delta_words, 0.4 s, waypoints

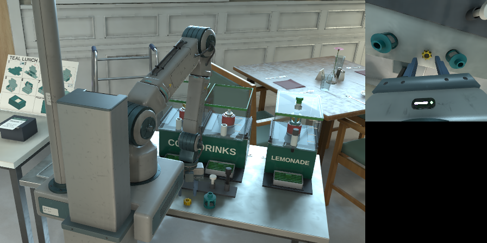R 44 867 1229, 0 100 1, 100 0 8, 46. Base. Camera 1620, 1 42 91, 100 -3 0

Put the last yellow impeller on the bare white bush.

R right 1 down 36 near 1 ccw 1 B500500500
